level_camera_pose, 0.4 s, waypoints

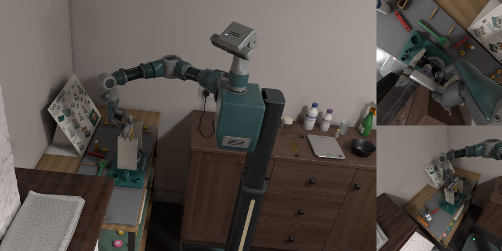R -190 943 1501, 81 59 -5, -59 81 2, 17, tips 15 32 124, 23 63 126, 6 64 125, -10 43 56, -22 42 51. Base. Camera 1194, 5 52 85, 99 -10 0
R453736625581559495441581502017t500500500i500500500m500500500r500500500l500500500 B500500500

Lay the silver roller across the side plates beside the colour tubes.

R453738625581559495442581502002t502516494i500492497m500492497r500499500
